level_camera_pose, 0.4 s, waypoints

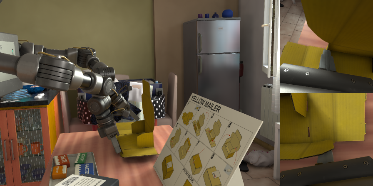R -105 397 1102, 29 95 9, 31 0 -95, 0. L -28 339 1395, 68 73 8, 12 0 -99, 0. Base. Camera 420, -1 15 99, 100 4 0
R474599526529595509531500405000 L493585599568573508512500401000 B500500500

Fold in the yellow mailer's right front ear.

R485599533524597508529500404000 L494588599566574508512500401000
